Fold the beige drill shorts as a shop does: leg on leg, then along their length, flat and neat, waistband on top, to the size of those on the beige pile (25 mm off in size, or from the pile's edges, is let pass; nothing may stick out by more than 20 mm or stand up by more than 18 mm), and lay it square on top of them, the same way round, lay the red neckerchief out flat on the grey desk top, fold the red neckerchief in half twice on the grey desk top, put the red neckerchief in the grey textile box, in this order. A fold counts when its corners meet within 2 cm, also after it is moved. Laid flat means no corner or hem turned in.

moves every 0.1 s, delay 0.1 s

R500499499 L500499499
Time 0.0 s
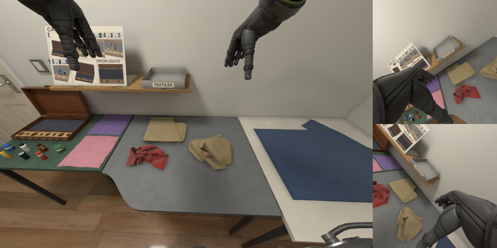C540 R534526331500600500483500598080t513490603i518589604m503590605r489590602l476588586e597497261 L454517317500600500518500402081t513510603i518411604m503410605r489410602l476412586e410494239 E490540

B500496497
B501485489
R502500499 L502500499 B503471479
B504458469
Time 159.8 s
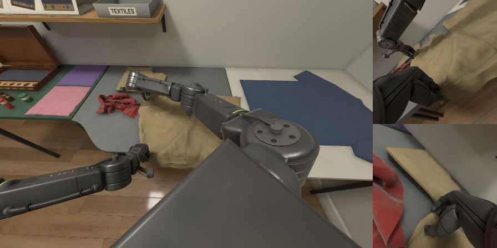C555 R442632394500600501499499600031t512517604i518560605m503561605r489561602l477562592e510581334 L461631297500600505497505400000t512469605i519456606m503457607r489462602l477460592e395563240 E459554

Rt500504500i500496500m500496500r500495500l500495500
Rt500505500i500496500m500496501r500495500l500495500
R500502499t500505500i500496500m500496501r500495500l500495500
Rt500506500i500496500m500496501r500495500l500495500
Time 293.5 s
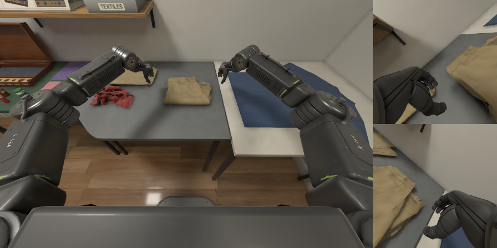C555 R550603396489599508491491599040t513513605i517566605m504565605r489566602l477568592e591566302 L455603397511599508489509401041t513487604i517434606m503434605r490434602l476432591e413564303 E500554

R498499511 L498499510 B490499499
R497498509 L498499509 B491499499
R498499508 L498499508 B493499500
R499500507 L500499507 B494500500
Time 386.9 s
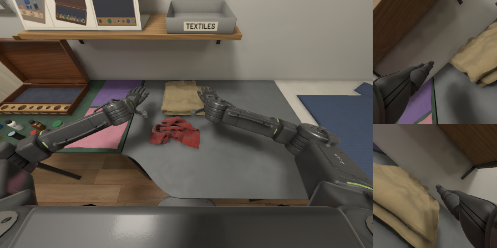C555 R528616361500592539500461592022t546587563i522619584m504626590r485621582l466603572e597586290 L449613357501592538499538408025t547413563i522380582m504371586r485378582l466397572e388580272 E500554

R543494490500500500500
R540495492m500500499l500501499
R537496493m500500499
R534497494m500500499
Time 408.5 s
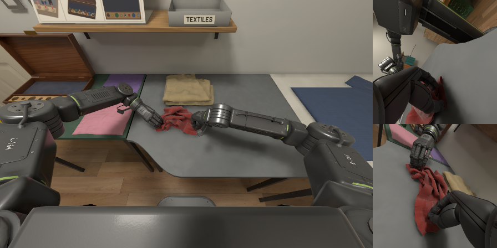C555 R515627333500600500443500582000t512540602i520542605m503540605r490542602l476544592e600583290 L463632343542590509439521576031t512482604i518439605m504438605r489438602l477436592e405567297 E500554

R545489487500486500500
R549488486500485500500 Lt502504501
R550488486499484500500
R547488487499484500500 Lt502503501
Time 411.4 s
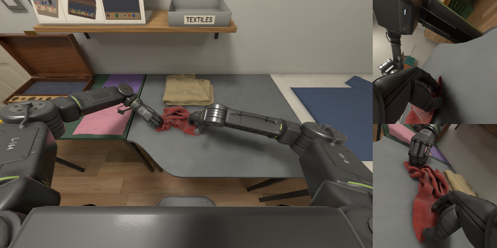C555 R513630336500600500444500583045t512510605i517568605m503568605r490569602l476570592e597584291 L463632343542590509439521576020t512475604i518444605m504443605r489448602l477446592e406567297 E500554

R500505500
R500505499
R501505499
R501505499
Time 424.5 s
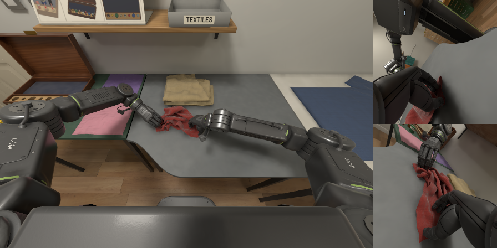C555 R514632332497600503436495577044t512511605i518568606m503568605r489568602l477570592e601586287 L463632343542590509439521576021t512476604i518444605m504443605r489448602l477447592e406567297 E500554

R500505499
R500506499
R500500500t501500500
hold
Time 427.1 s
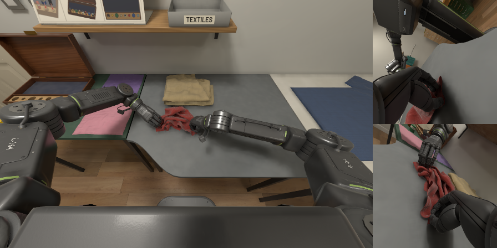C555 R514634332497600503436495577001t514537600i517550603m503552604r489553602l477554592e601587287 L463632343542590509439521576021t512476604i518444605m504443605r489448602l477447592e406567297 E500554

Rt499494503i500501501r500496500
Rt499495502l500497500
Rt499495502i500502501m500500501
Rr500499500
hold
Rt500494502i500502501m500501501r500503500l500503500
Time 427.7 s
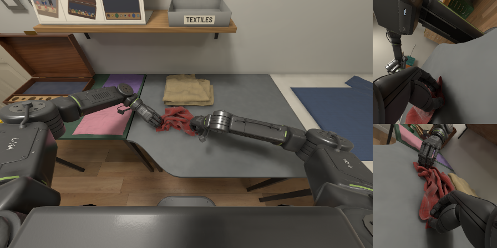C555 R514633332497600504436495577006t513532603i517551605m503552605r489547602l476549592e601587287 L463632343542590509439521576021t512476604i518444605m504443605r489448602l477447592e406567297 E500554

Rt500493502i500503501m500503501r500506500l500506500
Rt499492502i501504501r500507500l500506500
Rm500503500l501505500
Rt499491502i501503500
R501503499t499491502i500502500
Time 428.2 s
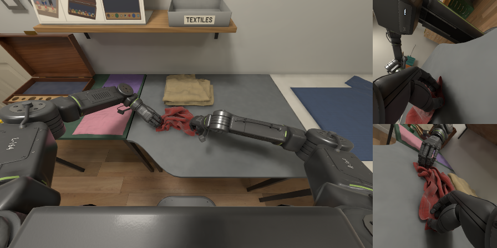C555 R514633332497600504436495577011t513530603i518554606m503554605r489554602l477555592e601587287 L463632343542590509439521576021t512476604i518444605m504443605r489448602l477447592e406567297 E500554

Rt499490502
Rt500490502i499500500
Rt500489502i500499500
Rt500499501i500495500m500495500r500496500l500496500
R501503499t500505499i500496499m500498500r500495500l500495500
Rt502517494i499490497m500495498r500495500l500495500
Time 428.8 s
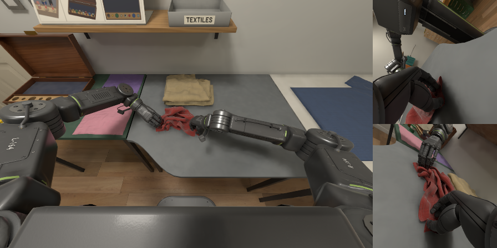C555 R514633332497600503436495577012t513527604i518553606m503553605r489553603l477555592e601587287 L463632343542590509439521576021t512476604i518444605m504443605r489448602l477447592e406567297 E500554

R500502499t503523491i499488496m500495498r500496500l500496500
Rm500495498
R500501499t502513494r500498500l500498500
Rt501511495i500492497r500498500l500498500
Rt501508497i500493498m500497499r500498500l500498500
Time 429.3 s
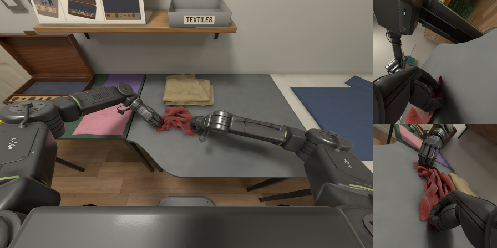C555 R514633332497600504436495577000t513538601i517549604m503550604r489548603l477549592e601587287 L463632343542590509439521576021t512476604i518444605m504443605r489448602l477447592e406567297 E500554

Rt501505499i500495499m500498500
Rt500502500i500496499
Rt500501500i500497499r500498499l500499500
Rt500499500i500498499m500499500l500498500
Rt500498501i500499500
Rt500497501
Rt500496501i501500500
Rt500496501m500501500
hold
Rt499496502
Ri500501501
Rm500500501
R501500499
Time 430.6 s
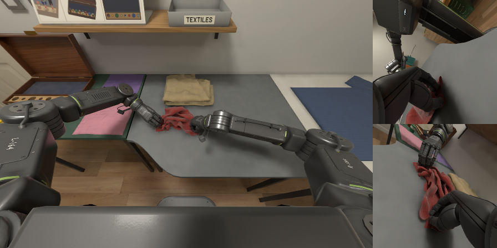C555 R514633332497600504436495577001t513536603i518548605m503550605r489545602l477546592e601587287 L463632343542590509439521576021t512476604i518444605m504443605r489448602l477447592e406567297 E500554

R501499499r500499500
R501497499m500499500r500498500l500499500
R500495499i500499500
R500494500
R500493500
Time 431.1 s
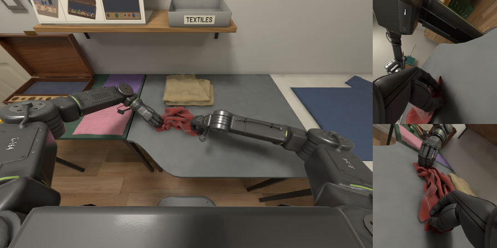C555 R514632332497600503436495577004t512532604i518549605m503549605r489543602l477545592e601586287 L463632343542590509439521576021t512476604i518444605m504443605r489448602l477447592e406567297 E500554

R500492499t500497500i500502500m500501500r500507500l500504500
R500491499
R500493499l500504500
Rl500505500
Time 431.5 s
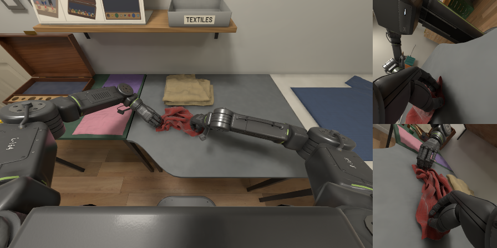C555 R514630332497600503436495577007t512530604i518549605m503549605r489548602l477548592e601585287 L463632343542590509439521576021t512476604i518444605m504443605r489448602l477447592e406567297 E500554

hold
hold
R500497499500496499500t500495500i500505500m500505500r500505500l500505500 L500499499
R499494498499491499500t500489500i500510500m500511500r500509500l500510500
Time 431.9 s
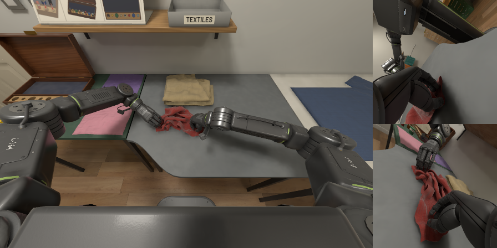C555 R514629332497600503436495577008t512529604i518550605m503550605r489550602l477552592e601585287 L463632343542590509439521576021t512476604i518444605m504443605r489448602l477447592e406567297 E500554

R498491497498487498500t500485500i500515500m500515500r500513500l500512500
R498491497498485498500t500483500i500517500m500516500r500515500l499516500
R498492497498484498500m500512500r500512500l500512500
R498494497499483499500r500508500
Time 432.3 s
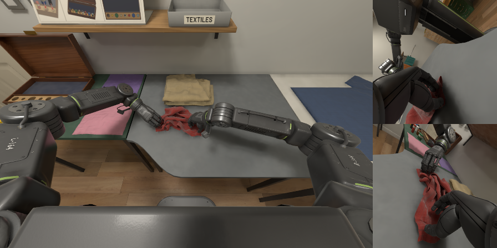C555 R513627331499600501427498568038t512514604i518565606m503565605r489564602l476567592e602582289 L463632343542590509439521576021t512477604i518444605m504443605r489448602l477447592e405567297 E500554

R498496497499482499500l501502499
R497498497500480500500
R497500497500479500500
R497501497500478500500
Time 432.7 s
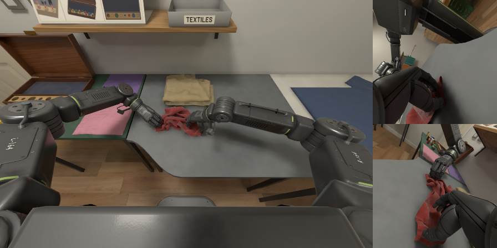C555 R512625331500600500413500550051t512508604i518571605m503572605r489572602l477573592e602578290 L463632343542590509439521576022t512477604i518444605m504443605r489448602l477447592e405567297 E500554

R498502498500481500500
R498504498500484500500
R499508498500490500500
R500512498500494500500
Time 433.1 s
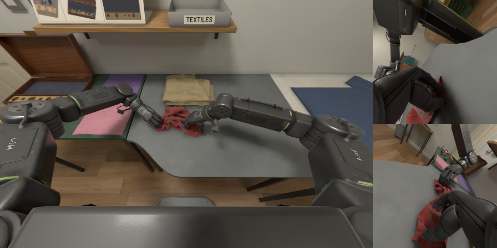C555 R512626330500600500404500528051t512507604i518571605m503572605r489572602l477574591e601577292 L463632343542590509439521576022t512477604i518444605m504443605r489448602l477447592e405567297 E500554

R500510498
hold
hold
hold
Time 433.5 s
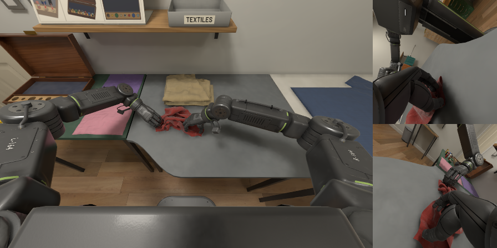C555 R511630330500600500403500523051t512507604i518571605m503572605r489572602l477574591e600579292 L463632343542590509439521576022t512477604i518444605m504443605r489448602l477447592e405567297 E500554

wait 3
R500501500
R500503500
R500504499
R500505499
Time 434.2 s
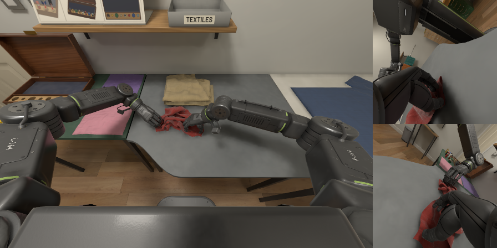C555 R511630330500600500403500523051t512507604i518571605m503572605r489572602l477574591e600579292 L463632343542590509439521576022t512477604i518444605m504443605r489448602l477447592e405567297 E500554

R501505499
R501505499
R500505499
R500505499
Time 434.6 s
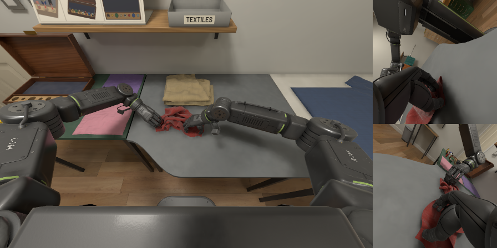C555 R511632330500600500403500523051t512507604i518571605m503572605r489572602l477574591e600580292 L463632343542590509439521576022t512477604i518444605m504443605r489448602l477447592e405567297 E500554

R500505499
R500505499
R501507499
R500499499t501500500m501500500
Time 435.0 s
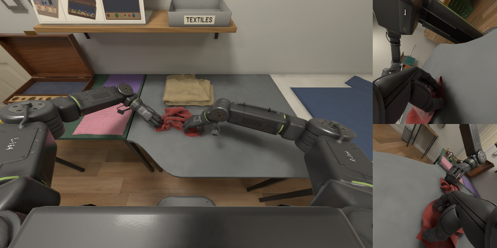C555 R511633330499600500403499523051t512507604i518571605m503571605r489572602l477574591e599581292 L463632343542590509439521576022t512478604i518444605m504443605r489448602l477447592e406567297 E500554

hold
hold
hold
hold
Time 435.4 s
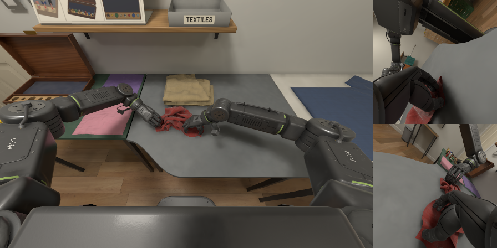C555 R511633330500600500403500523051t513507604i517572605m504571605r489572602l477574591e599581291 L463632343542590509439521576022t512477604i518444605m504443605r489448602l477447592e405567297 E500554

Ri499500500
R501500499
R501501499
R501502499
R500503499i501500500
Rm499500500
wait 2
Rt500504500i500496500m500497500r500497500l500495500
Rt500506500i500495500m500495500r500495500l500494500
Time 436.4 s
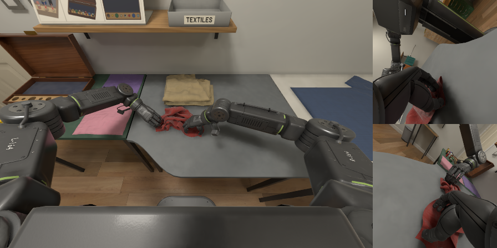C555 R511633330500600500403500523052t513507604i518572605m503571605r489572602l477573591e599581292 L463632343542590509439521576022t512478604i518444605m504443605r489448602l477447592e406567297 E500554

R501502499r500495500l500494500
Rt500505500i500495500m500495500r500495500
Rt500505500i500495500
Rt500502500i500499500m501500500r500496500l500497500
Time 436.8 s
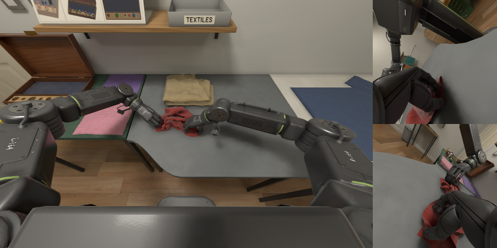C555 R511633330500600500403500523041t513512604i518567605m503565605r489565602l477566592e599581292 L463632343542590509439521576022t512478604i518444605m504443605r489448602l477447592e406567297 E500554

Rt501515498i500492500m500497500r500496500l500496500
Rt502528493i500485498m500493499
Rt503530491i500483497m500491498r500497500l500497500
Rt501515495m500492498r500494500l500494500
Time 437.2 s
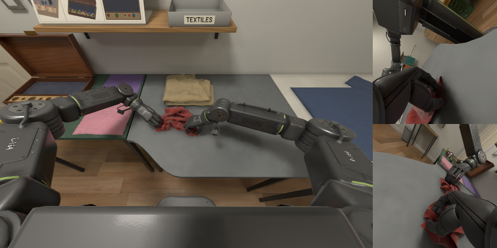C555 R511633330500600500403500523007t514537599i518554604m503558604r489561602l477562592e599581291 L463632343542590509439521576022t512477604i518444605m504443605r489448602l477447592e406567297 E500554

Rt500500501i500496500m500495500r500493500l500493500
Rt499492504i500500501r500493500l500493500
Rt499491504i500501501m500499501r500495500l500495500
Rt499493503m500499501r500496500l500496500
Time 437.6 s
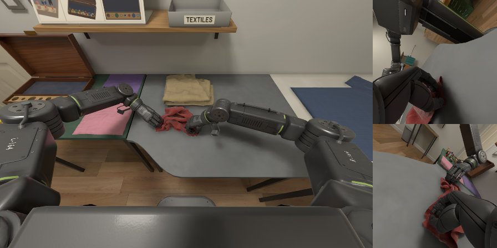C555 R511633330500600500403500523006t514534601i518551604m503554604r489553602l477554592e599581291 L463632343542590509439521576022t512477604i518444605m504443605r489448602l477447592e406567297 E500554

Rt499494502i500502501m500500501
Rt499495502i500503501
Rt499495502r500499500
Rl500499500
Ri500502501r500499500
Ri500501501
Rt500501500i500498500m500499500
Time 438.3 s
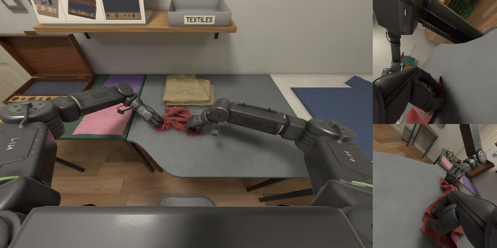C555 R511633330500600500403500523011t513529603i517553605m503553605r489549602l476551592e599581292 L463632343542590509439521576022t512478604i518444605m504443605r489448602l477447592e406567297 E500554

Rt500505498i500496499m500497499r500499500
Rt500506498l500499500
Rm500498500
hold
Ri500499500r500499500
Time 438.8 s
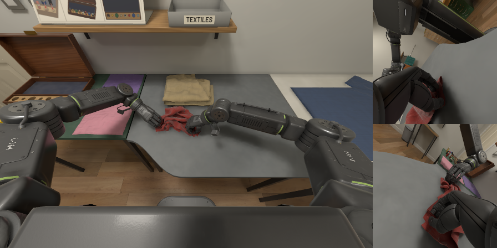C555 R511633330500600500403500523002t513535601i517549604m503550604r489549602l476550592e599581291 L463632343542590509439521576022t512477604i518444605m504443605r489448602l477447592e406567297 E500554

Rm500499500
Rl500499500
Rt500501500i500499500r500499500
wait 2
Rt501504499i500498500m500499500r500499500l501499500
Rt501510496i500495498m500497499
Rt502511496i500494498m500496499
Rt502511495
Ri499493498r500499500l500499500
Rt501512495m500496499
Rr500499500
Rt502512495i500492498r500499500l500499500
Rm501496499r500498500
Rt502513494m501495498l500499500
Ri500492497l500499500
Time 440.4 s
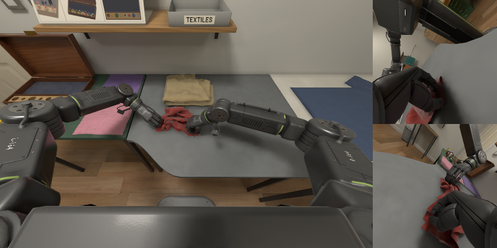C555 R511633330500600500403500523000t513536602i518547604m504547604r489544602l477546592e599581291 L463632343542590509439521576022t512478604i518444605m504443605r489448602l477447592e406567297 E500554

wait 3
R500500499
hold
R500499499
R501498499
hold
R500497499
R500497499
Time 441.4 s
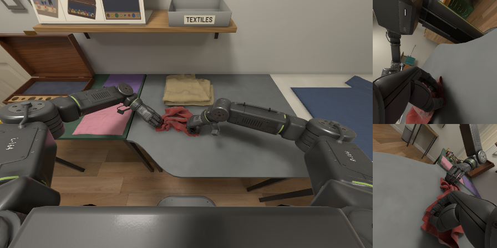C555 R511633330500600500403500523000t513536602i518547604m504547604r489544602l477546592e599580291 L463632343542590509439521576022t512477604i518444605m504443605r489448602l477447592e405567297 E500554

R500496499
R500496499
R500495499
R500493499
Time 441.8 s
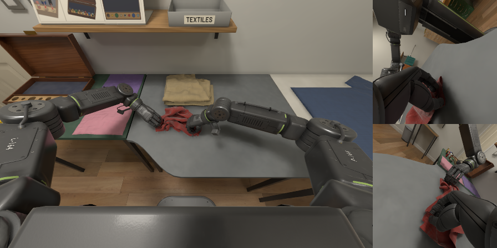C555 R511632330500600500403500523000t513536602i518547604m504547604r489544602l477546592e600580292 L463632343542590509439521576022t512477604i518444605m504443605r489448602l477447592e405567297 E500554

R500491500
R500489500
R500488499
R500489499
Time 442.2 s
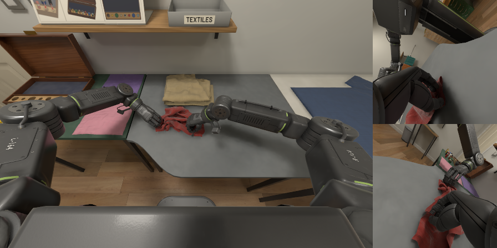C555 R511629330500600500403500523000t513536602i518547604m504547604r489544602l477546592e600579292 L463632343542590509439521576022t512477604i518444605m504443605r489448602l477447592e405567297 E500554

R501492499
hold
hold
hold
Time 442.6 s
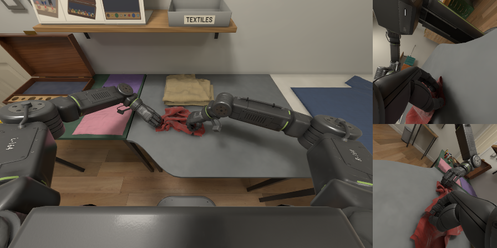C555 R511626330500600500403500523000t513536602i518547604m504547604r489544602l477546592e600578292 L463632343542590509439521576022t512477604i518444605m504443605r489448602l477447592e405567297 E500554

R508498497
R517497495
R525495493
R529495492
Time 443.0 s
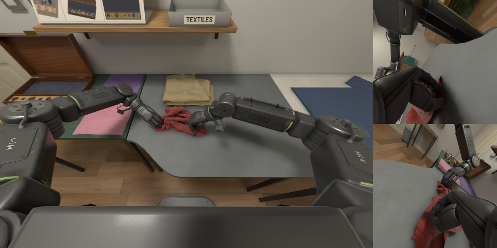C555 R515626329500600500403500523000t513536602i518547604m504547604r489544602l477546592e602577291 L463632343542590509439521576022t512477604i518444605m504443605r489448602l477447592e406567297 E500554

R532494491
R534494490 L500500499
R535494490
R534494490
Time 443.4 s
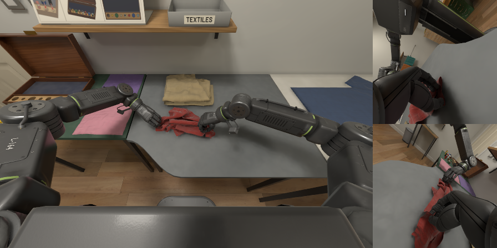C555 R526624326500600500403500523000t513536602i518547604m504547604r489544602l477546592e611575284 L463632343542590509439521576022t512477604i518444605m504443605r489448602l477447592e405567297 E500554

R533494491 Lt501503500i500497500m500498500r500492500l500492500
R531494491 L500501499t501507500i500495500m500496500l500491500
R529494492 Lt501508500r500492500l500491500
R525495493 L500501499500500499500t501508500
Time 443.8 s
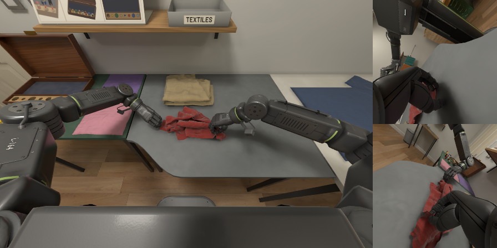C555 R538622323500600500403500523000t513536602i518547604m504547604r489544602l477546592e618571275 L463632343542590509439521576026t512479604i518440605m504440605r489441602l477439592e405567297 E500554

R516497495 Lt501508501l500498500
Lt502507501
R502499499
hold
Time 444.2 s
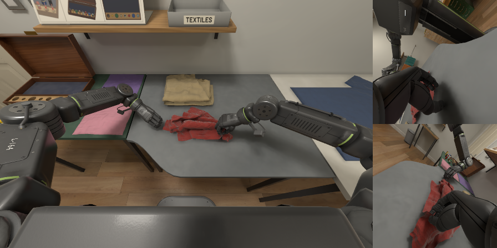C555 R543621321500600500403500523000t513536602i518547604m504547604r489544602l477546592e622569270 L463632343543590509439522576031t512482604i518439605m504439605r489438602l477436592e405567297 E500554

Lt503507501
hold
L500500500500499501500t503510501i500497500m500497500r500497500l500497500
R499500500 L500493498500496503500t503511501
L501485496501492505500t503511501
L502478494501489507500
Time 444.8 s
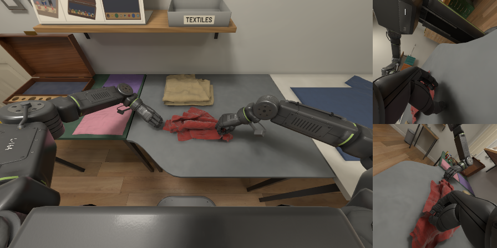C555 R543621322500600500403500523000t513536602i518547604m504547604r489544602l477546592e622569270 L463632343542590510437521575038t513487604i518436605m504436605r489436602l477434592e405567297 E500554

L503475492501488508500t499497500
L503476491500487508500t498494499
L504480491499486508500e487479490
L506485490498484508500t499496500e489480491
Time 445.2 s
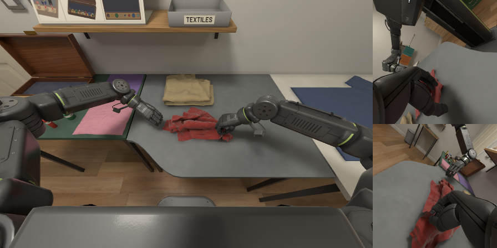C555 R543621321500600500403500523000t513536602i518547604m504547604r489544602l477546592e622569270 L464623340530594517424513564040t513488604i518436605m504436605r489435602l477433592e397558292 E500554

L508490489497484507500e492482493
L512492488496483507500
L516493487494482507500
L520494486493481507500
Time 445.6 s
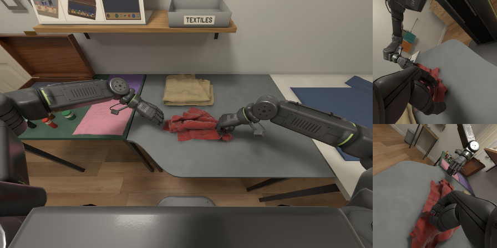C555 R543621322500600500403500523000t513536602i518547604m504547604r489544602l477546592e622569270 L466620337518597518413507549038t513486605i518436605m504436605r489435602l477433592e395554290 E500554

L524494486492481506500
L527495485491481505500e512482510
L529496485491481504500e517479513
R500499499 L531497485491481504500e519480514
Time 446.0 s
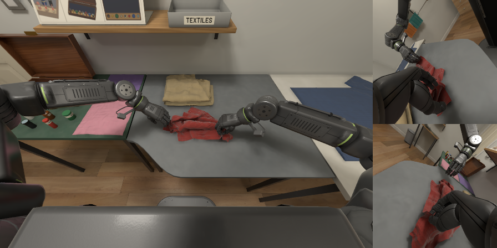C555 R543621322500600500403500523000t513536602i518547604m504547604r489544602l477546592e622569270 L474619332507599512404503527037t513486605i518436605m504436605r489435602l477433592e397548292 E500554

L532497486492482503500e524479516
L532498486494483502500e524482515
L531498487495484502500e524483514
L531501487497486501500e526487514
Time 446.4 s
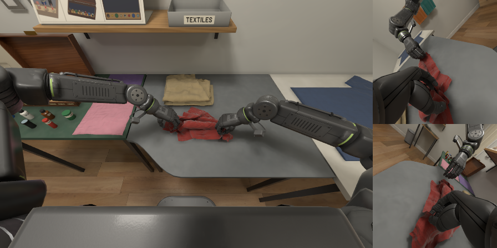C555 R543621321500600500403500523000t513536602i518547604m504547604r489544602l477546592e622569270 L485618327501600503400501505037t513486605i518436605m504436605r489435602l477433592e405539297 E500554

L531506488498487500500e530486515
L531514488499488500500e535490517
L530518489500490499500e538493517
L521514492500494499500
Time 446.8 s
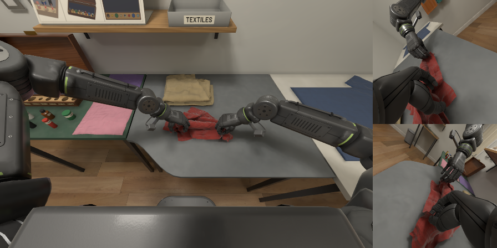C555 R543621321500600500403500523000t513536602i518547604m504547604r489544602l477546592e622569270 L496620323499600500401499488037t513486605i518436605m504436605r489435602l477433592e415534302 E500554

L511507495
hold
hold
hold
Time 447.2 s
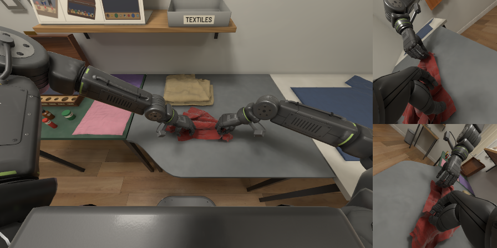C555 R543621321500600500403500523000t513536602i518547604m504547604r489544602l477546592e621569270 L501623322500600500401500483037t513486605i518436605m504436605r489435602l477433592e422533305 E500554

hold
hold
L499506500500499500500t500497499i500501500r500501500l500501500e499510502
L499512501500498500500t500492499i500503500m500501500e496520503
L499516503501497500500t500498500i500501500m499500500l500501500e493528503
